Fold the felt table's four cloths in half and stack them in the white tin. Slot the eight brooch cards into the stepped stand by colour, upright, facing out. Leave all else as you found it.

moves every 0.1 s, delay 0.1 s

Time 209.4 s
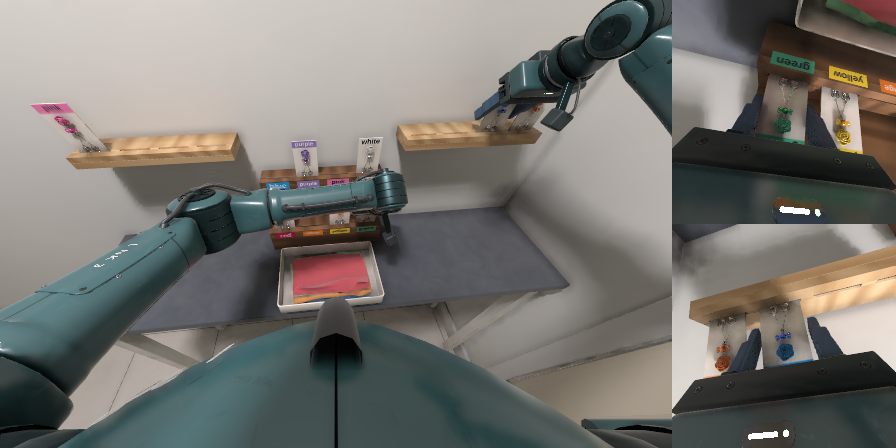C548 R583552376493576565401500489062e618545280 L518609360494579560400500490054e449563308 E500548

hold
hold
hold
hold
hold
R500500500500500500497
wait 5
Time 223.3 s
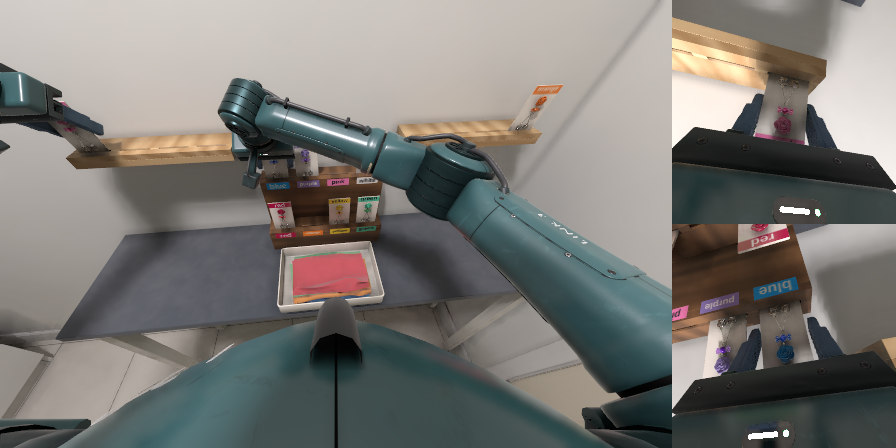C548 R461577367493580559401500489062e535545309 L377551354493576565401500489054e365538251 E500548

L501494499
L500494500
L500494500
L500495500
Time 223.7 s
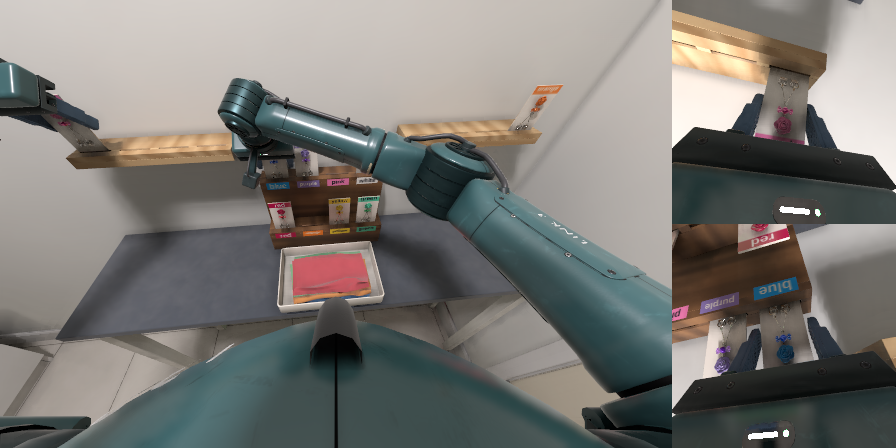C548 R461577367493580559401500489062e535545309 L377548354493576565401500489054e365538252 E500548

L500495500
L500494500
hold
hold
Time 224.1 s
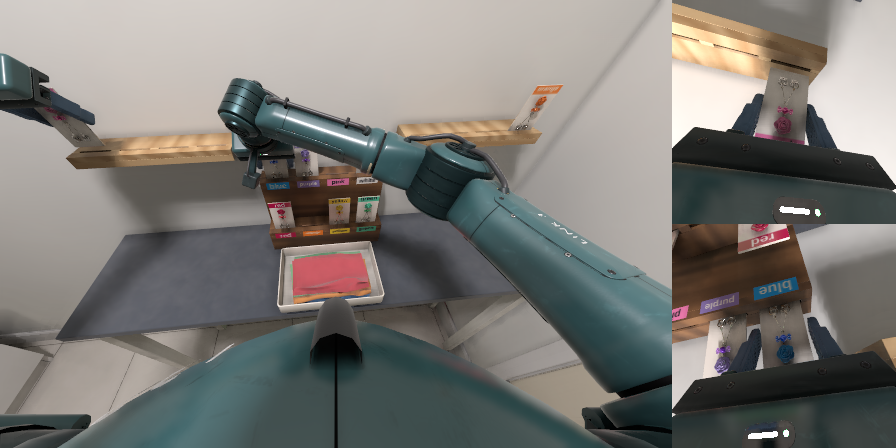C548 R461577367493580559401500489062e535545309 L377545354493575565401500489054e365538253 E500548

hold
R500498495 L500500495
R501495490 L501499489
R502492483 L502497482499500500500
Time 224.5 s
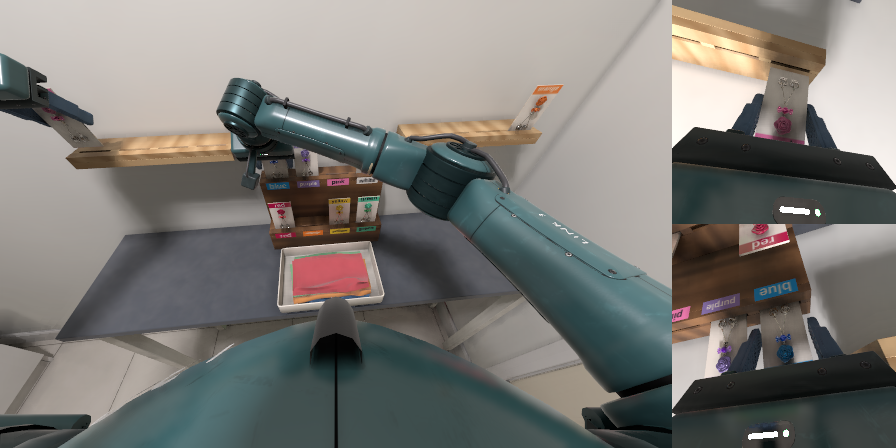C548 R461577366493580559401500488062e535545309 L377546352493576565401500489054e365538252 E500548

R503489478 L504497478
R506487474 L509497476499501500500
R510486474e515496503 L515498478
R520488483e522497504 L524500487499500500500
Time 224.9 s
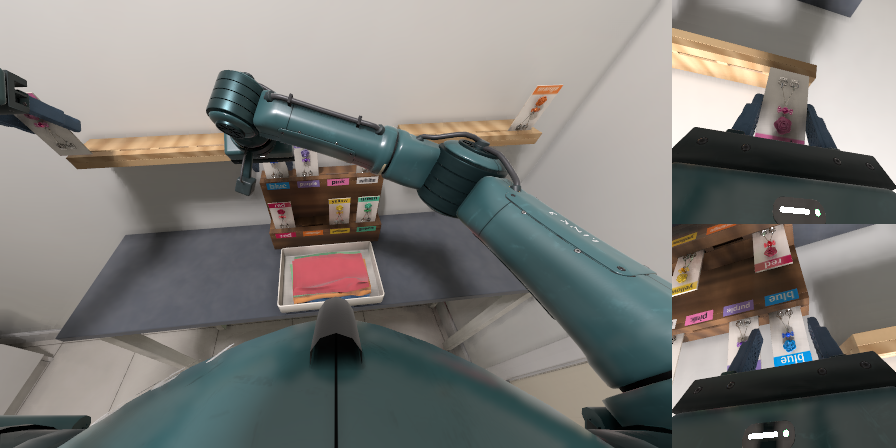C548 R463572356493580559401500488062e539545310 L380544343493576564401500490054e364536244 E500548

R530491493e527497505 L530502498
R534493500 L532504504e503504518
R535493502500500500500 L532504504e503500519
R535493502 L533503503499500499500e505501521
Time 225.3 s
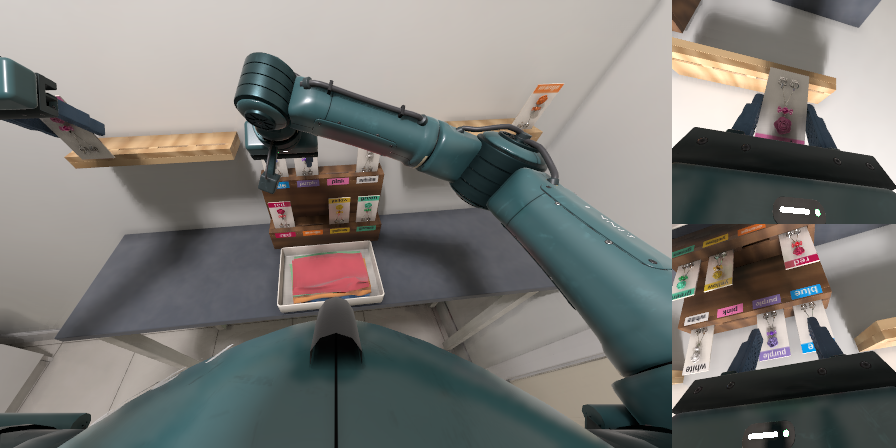C548 R476567353493580559401500488062e550544312 L393545341493577564401500489054e364537247 E500548

R535494502 L533504504e505503524
R534494503501500500500 L532504504e505503524
R534493502 L532503504e507502525
R535493502 L532503504e509501526
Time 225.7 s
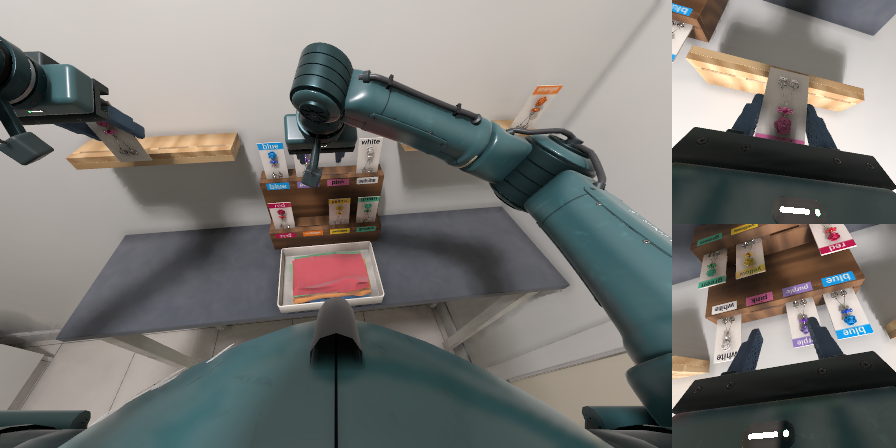C548 R491565354492579560401500488062e565544311 L407547343493577563401500489054e366538257 E500548

R535493502 L532503504499501500500
R535494502 L532504503
R535494502500501499500 L532504503
R535493502 L533503504
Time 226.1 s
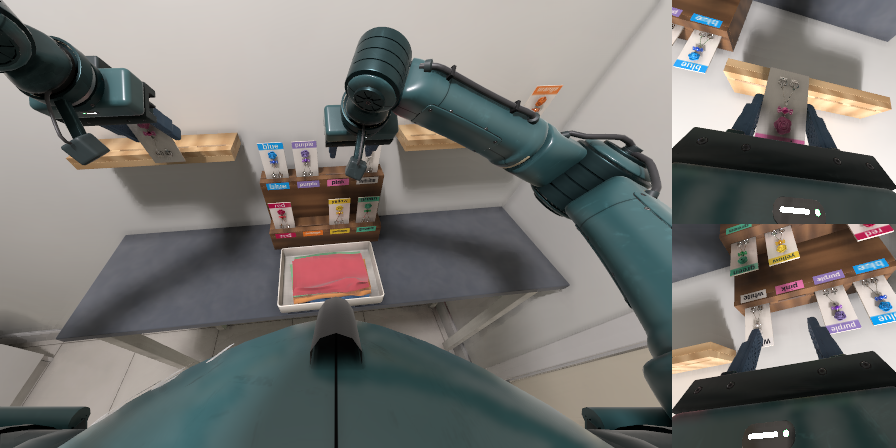C548 R507562354492579560401500488062e579545308 L421548345494578562401500490054e371539268 E500548

R535493502501500500500 L533503504
R534494502 L532503504
R534494502 L532503504499500500500
R534493502 L532503504e521497526
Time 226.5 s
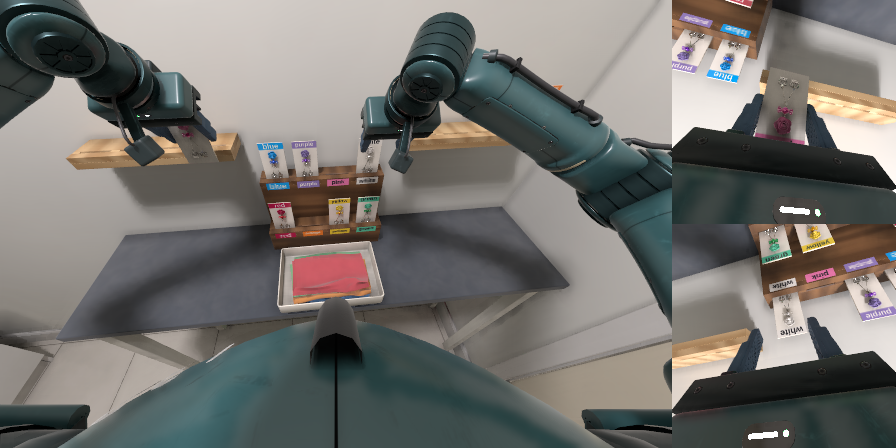C548 R522559355493579561401500488062e592545303 L436550347493578562401500490054e378539281 E500548

R535493502 L532504504e520496523
R535493502501500500500 L532503503500500499500
R534493502 L532503503
R534494502 L532504504e523496521
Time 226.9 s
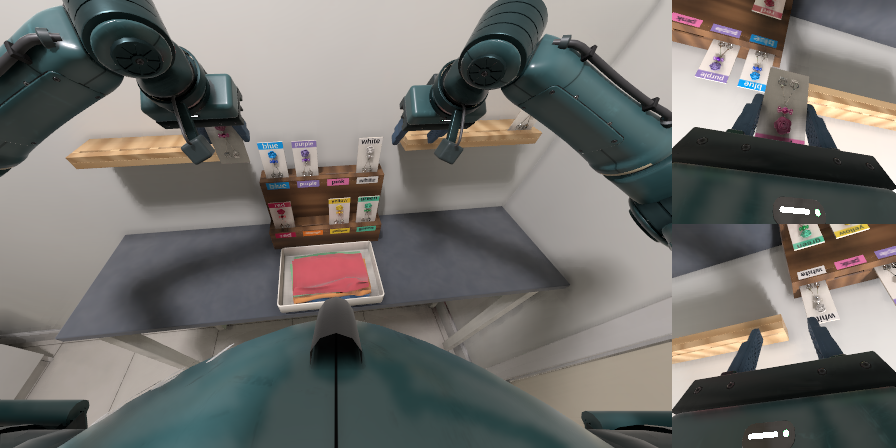C548 R538555356492578562401500488062e603545295 L450551348494579561401500490054e387538291 E500548

R535493502 L532504504e523488517
R535493502 L532503503499500500500e522489516
R535493502501501500500 L532503503e525491516
R535494503 L532503504e525488514
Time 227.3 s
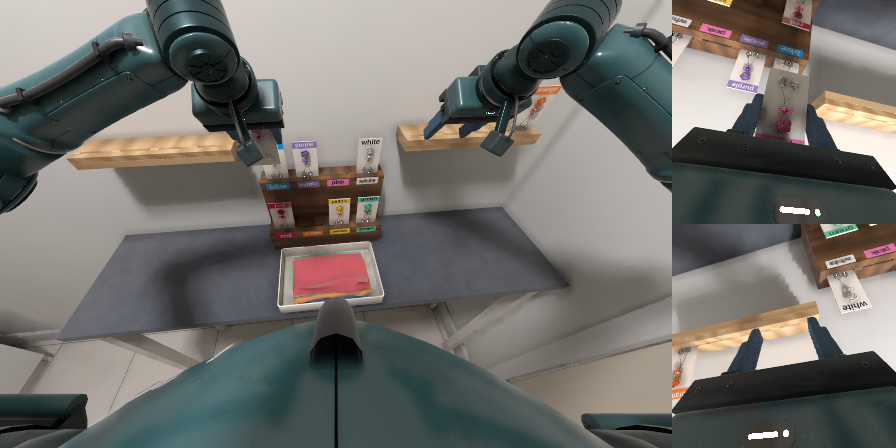C548 R553553357492578562401500488062e612544287 L465553350493579561401500489054e398535300 E500548

R535494504 L532503504e526488513
R534496505 L532504503e526492512
R534496507501500500500 L533504504
R535497508 L533503504
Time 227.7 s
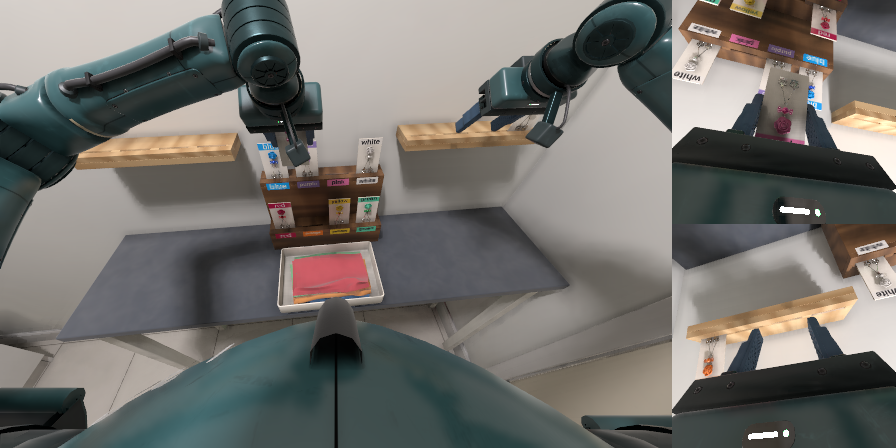C548 R568550359493578563401499489062e619543279 L479555352493579561401500489054e410530306 E500548

R534496508 L532503504499500500500
R534496508 L532503504
R534497507501500500500 L531504505
R535497507 L524508511500501499500
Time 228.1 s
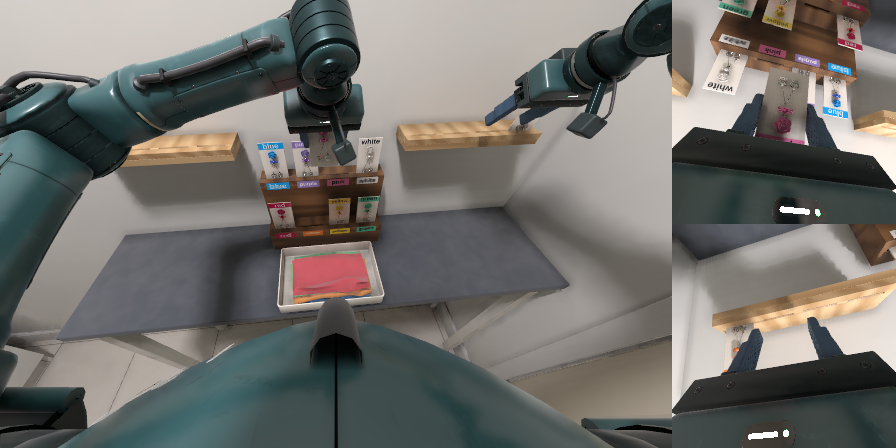C548 R584549363492577563401499489062e623543273 L493556353493580560401499489054e423530310 E500548

R534496507 L516513519
R530496507501501499500 L507516524
R526497506e503495495 L500517526
R520498505501500500500 L497515524
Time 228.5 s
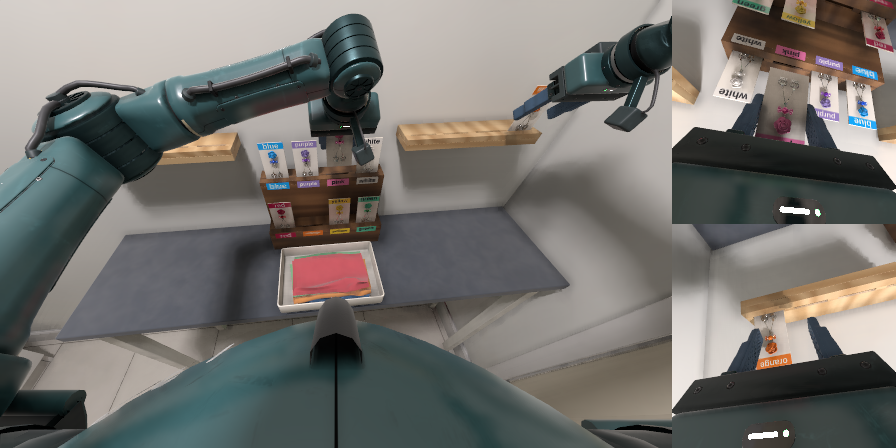C548 R598547366493576564401500489062e625542269 L499562362494580560401500490054e431532312 E500548

R513499503 L498513521
R507500501 L499511516e501501500
L499507511e500500500
R500499500 L499502505
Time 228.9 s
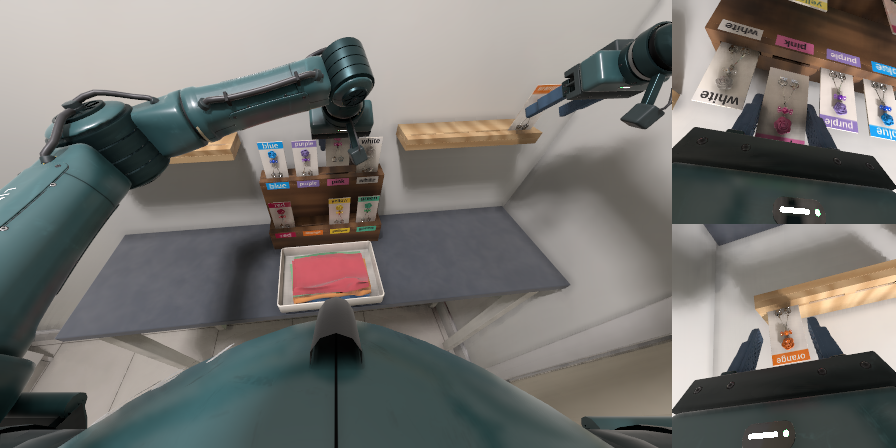C548 R603547367493576565401500489062e625541268 L498567370494580560401500490054e432535312 E500548

L499501501
hold
hold
R500500502 L500501500
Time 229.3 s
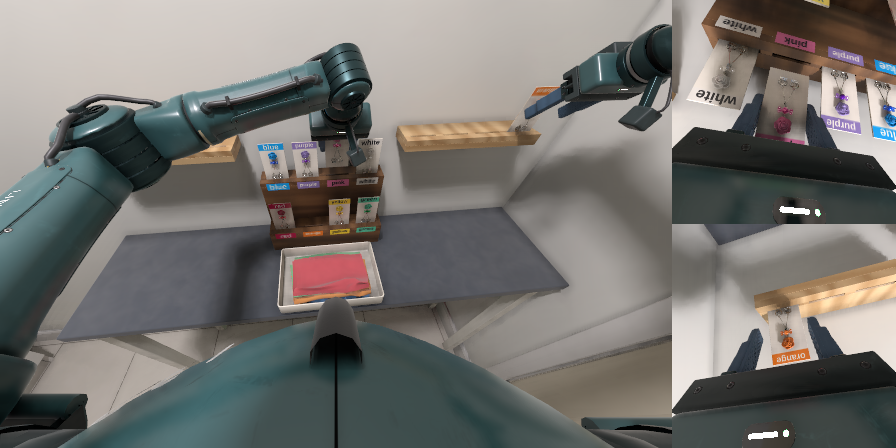C548 R603547367493576565401500489062e625541267 L498568371494580560401500490054e432536312 E500548

R500501504 L500503501
R499503506 L500507501
R499504508 L500508501
R499505510 L500507501
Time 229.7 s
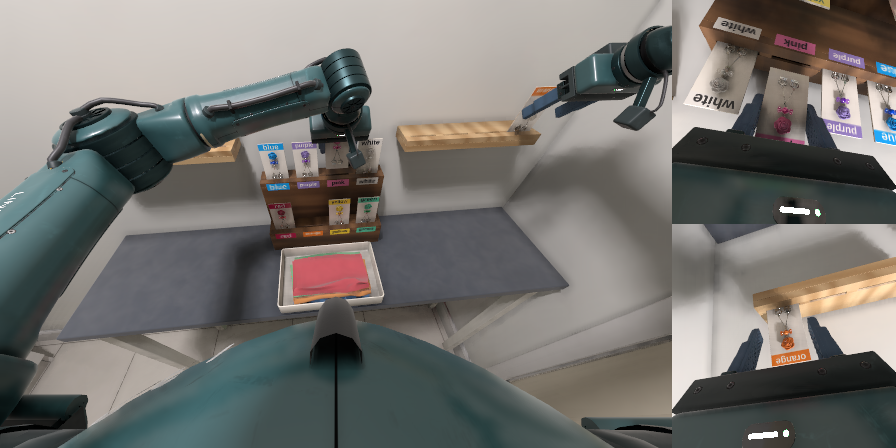C548 R603548369493576565401500489062e625542269 L498570371494580560401500490054e432536312 E500548

R499505511 L500505501
R499505511 L500504500
R499505511 L500503500
R499505510 L500503500
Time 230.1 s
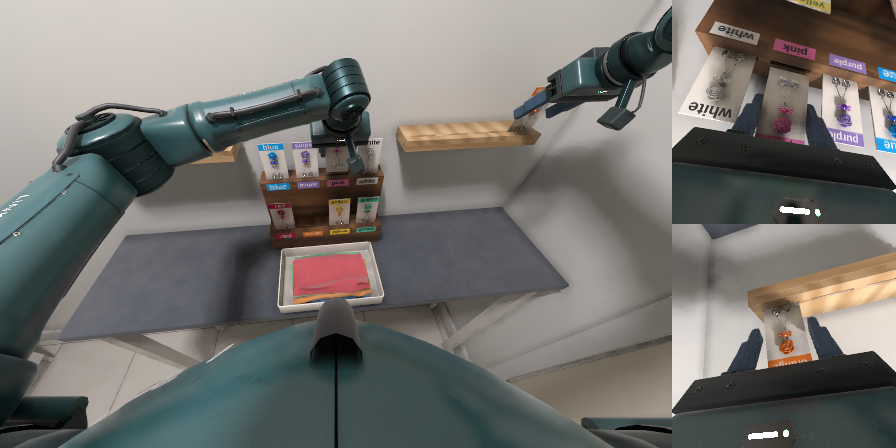C548 R602550374493576565401500489062e623543272 L498573372494580560401500490054e432538312 E500548

R499504509 L500503500
R500503507
R500502504 L500501500
R500501502
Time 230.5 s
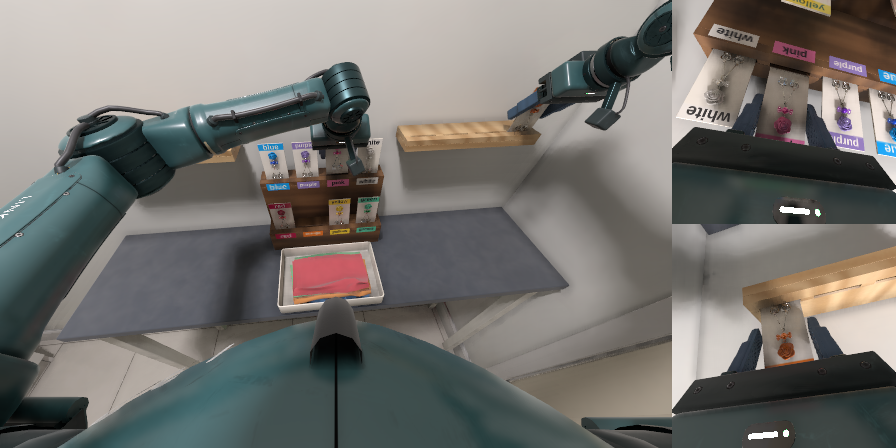C548 R602552377493576565401500489062e621543275 L498574372494580560401500490054e432538312 E500548

hold
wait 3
L500501500
L500503500
L500504500
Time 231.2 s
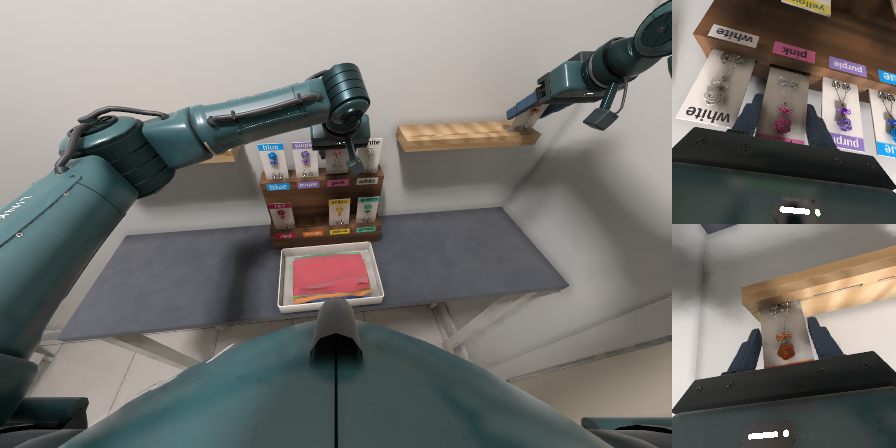C548 R602552378493576565401500489062e621543276 L498574372494580560401500490054e432539312 E500548

L500504500
L500505499
L500500500
hold
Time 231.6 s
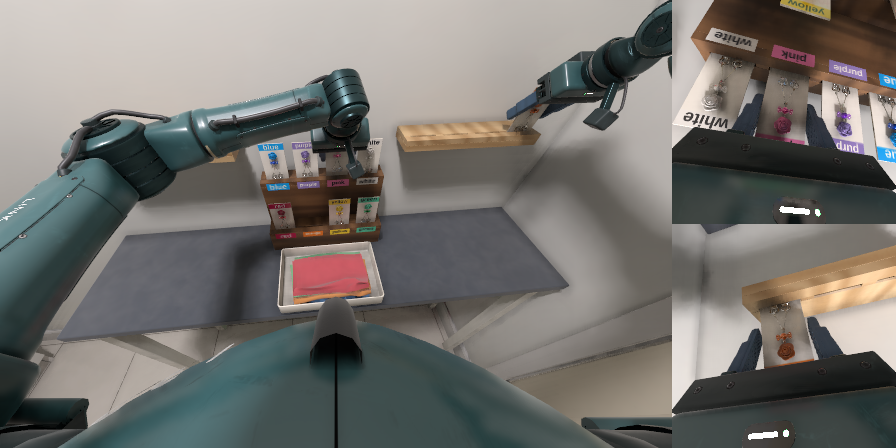C548 R602552378493576565401500489062e621543276 L498576372494580560401500490054e431540312 E500548

hold
hold
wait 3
L500501500
hold
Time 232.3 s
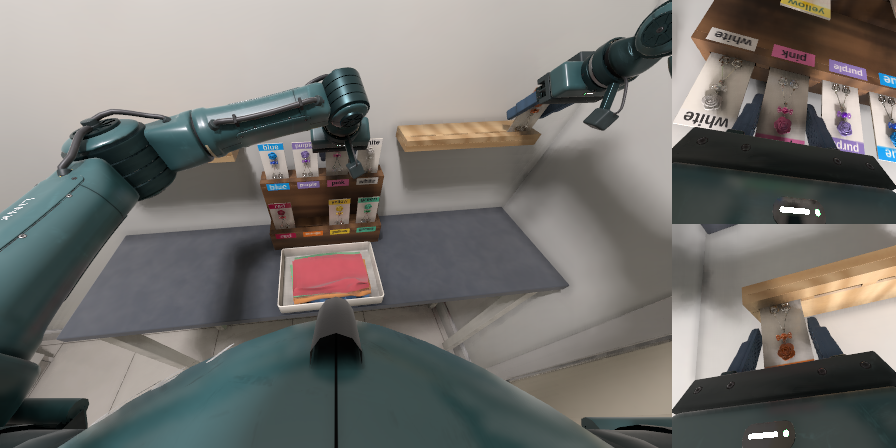C548 R602552378493576565401500489062e621543276 L498575372494580560401500490054e432539312 E500548

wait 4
L500501500
L500502500
L500503500
L500503500
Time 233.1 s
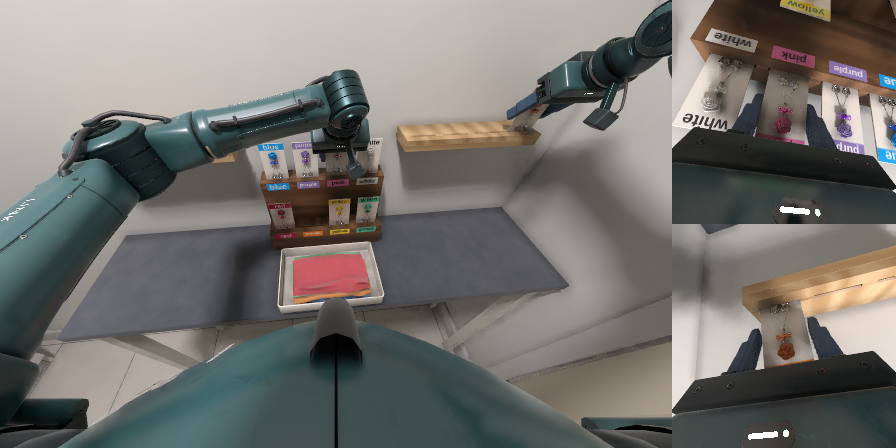C548 R602552378493576565401500489062e621543276 L498576372494580560401500490054e432540312 E500548

L500503500
L500504500
L500504500
L500503500
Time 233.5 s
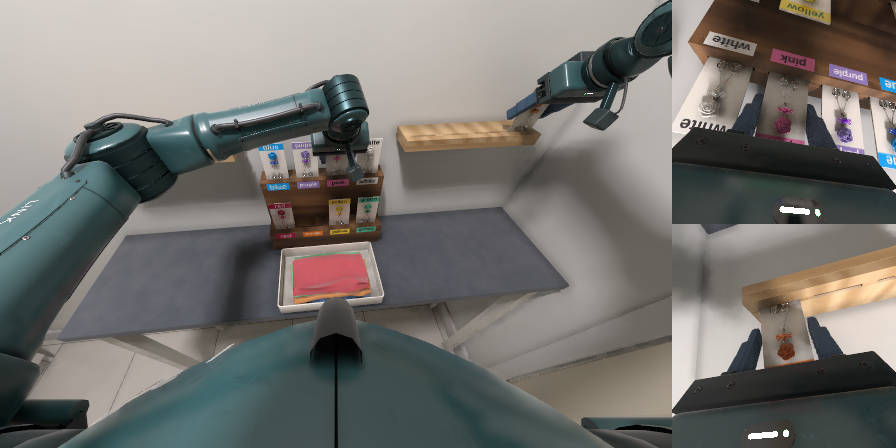C548 R602552378493576565401500489062e621543276 L498577372494580560401500490054e432541312 E500548

L500503500
hold
L500500500
hold
hold
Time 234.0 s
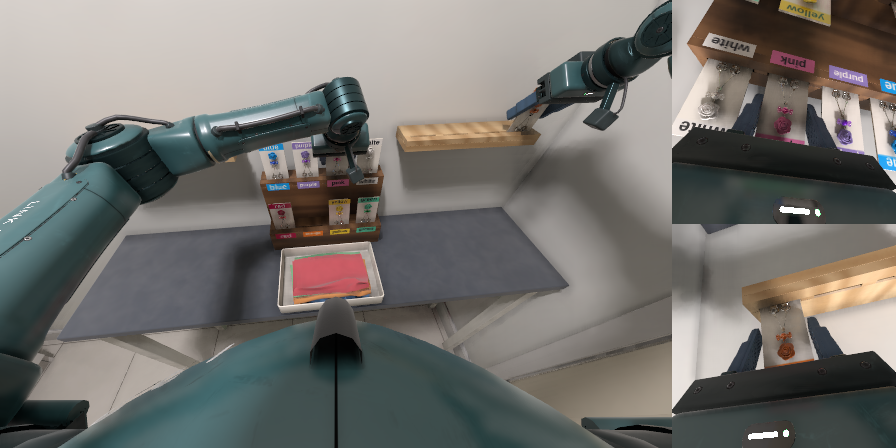C548 R602552378493576565401500489062e621543276 L498578372494580560401500490054e432541312 E500548

hold
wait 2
L500500500500500500508
hold
hold
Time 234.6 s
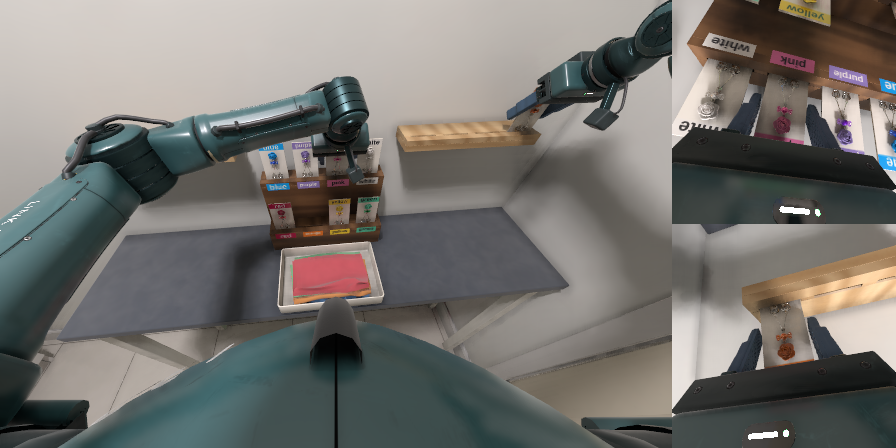C548 R602552378493576565401500489062e621543276 L498578372494580560401500490062e432541312 E500548

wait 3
R500500500500500500497
hold
R500500500500500500497
hold
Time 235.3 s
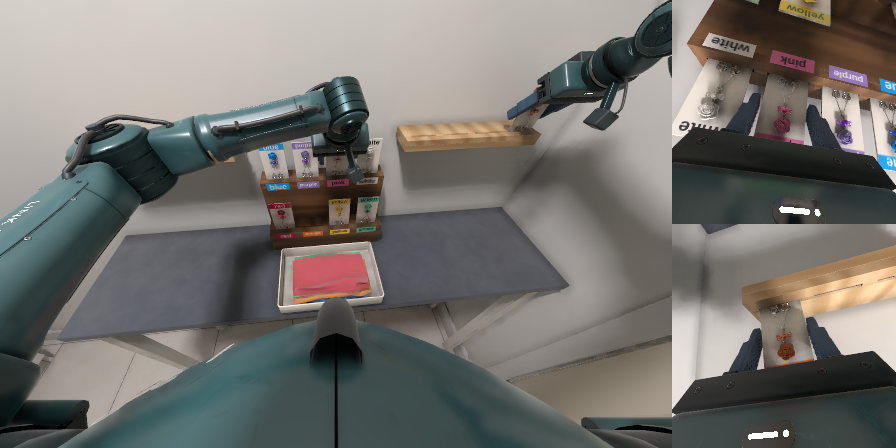C548 R602552378493576565401500489059e621543276 L498578372494580560401500490062e432541312 E500548

R500500500500500500497
hold
R500500500500500500497
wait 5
R500499500
R500497500
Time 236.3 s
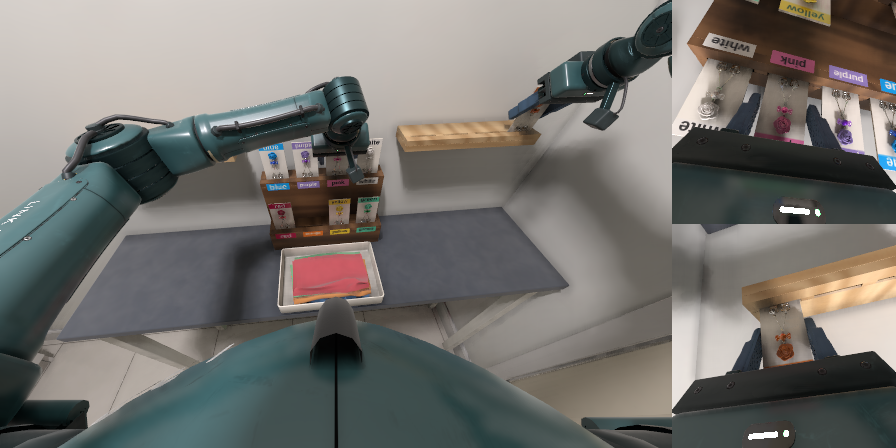C548 R602552378493576565401500489054e621543276 L498578372494580560401500490062e432541312 E500548

R500495500
R500494500
R500494499
R500494499
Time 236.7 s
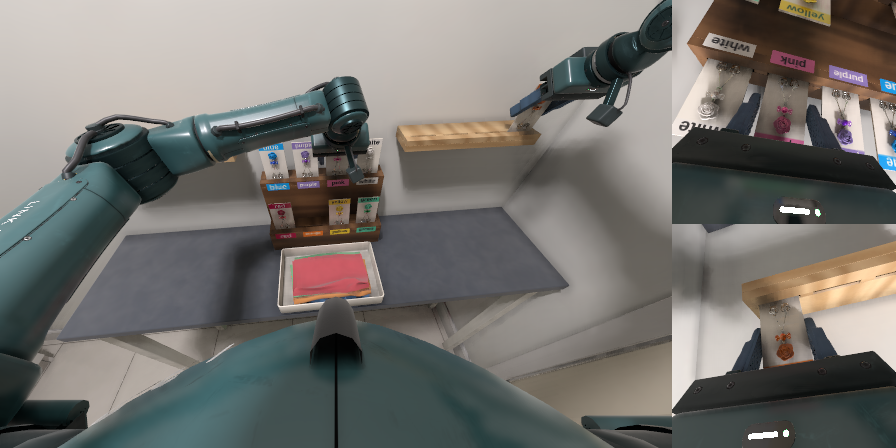C548 R602550378493576565401500489054e621543276 L498578372494580560401500490062e432541312 E500548

R500494500
R500495500
R500495500
R500494500
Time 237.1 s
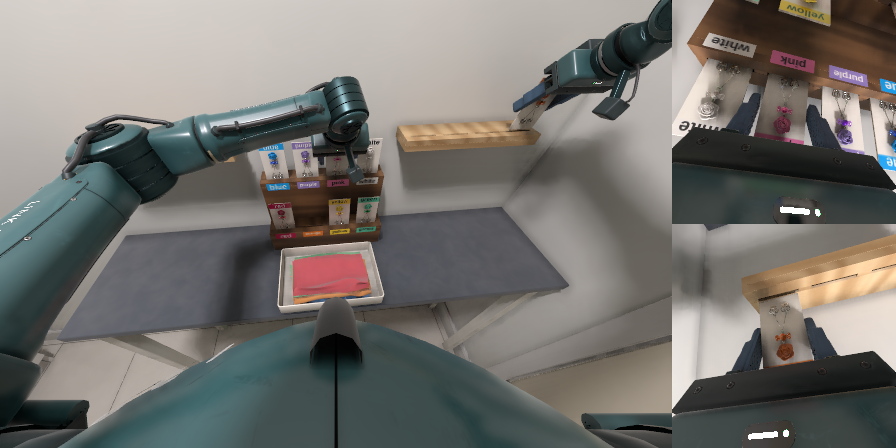C548 R602548377493576565401500489054e620542277 L498578372494580560401500490062e432541312 E500548

R500495500
hold
hold
R500501499 L500500499
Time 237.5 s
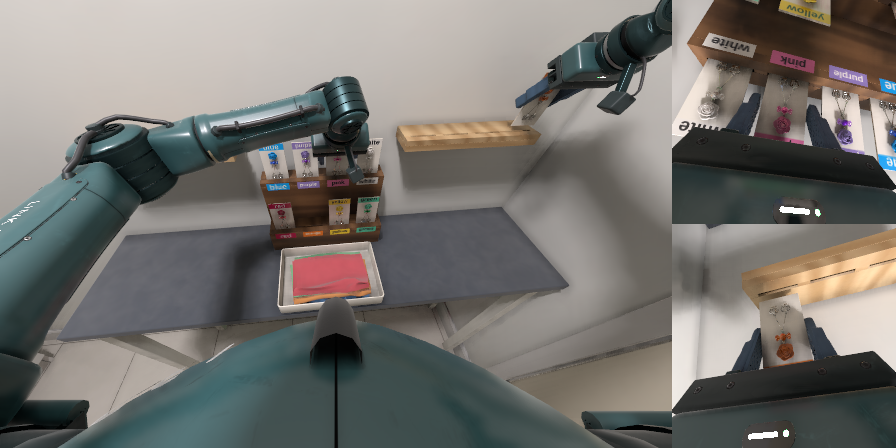C548 R602546377493576565401500489054e620541277 L498578372494580560401500490062e432541312 E500548

R499500495 L501498495
R498499489 L501496490
R497498482 L502492483
R496497478 L502489477500499500500
